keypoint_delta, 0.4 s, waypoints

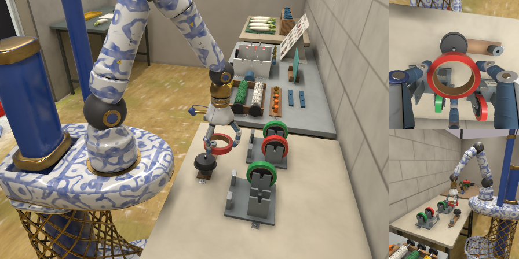R 87 575 813, 2 100 0, 62 -1 78, 90, tips 0 -54 146, 46 27 146, -45 26 146. Base. Camera 1505, 0 54 84, 100 -1 0

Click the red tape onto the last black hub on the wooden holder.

R464534507509500509486501489t500540490i452470479m547473479
